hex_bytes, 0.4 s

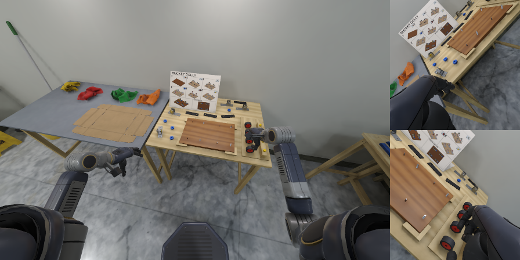R 305 581 414, 0 100 0, 4 0 100, 26, tips 16 18 106, 16 75 107, 6 44 75, -10 40 67, -21 39 60. L -311 599 299, 0 100 0, -43 0 -90, 96, tips 15 12 123, 21 -106 124, 4 -106 125, -13 -107 122, -28 -104 102. Base. Head 0 49. Camera 758, 0 75 66, 100 0 0

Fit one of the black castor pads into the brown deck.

ABD9119A580E7FD81DBAB800800800800800800800800800800800800800800800800800800800800800000800800800800800800800800800800800800800800800800800800800800
